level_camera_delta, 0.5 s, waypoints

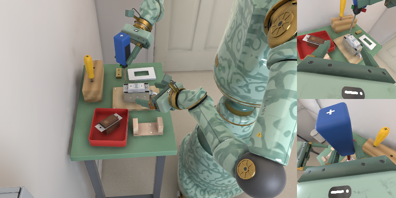R -77 552 697, -48 51 -71, -82 3 57, 42. L 15 630 603, -68 44 58, 65 -1 76, 96. Base. Camera 769, 2 74 67, 100 -2 0

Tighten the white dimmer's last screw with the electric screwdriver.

R561495505500505500489 L500500500 B500500500
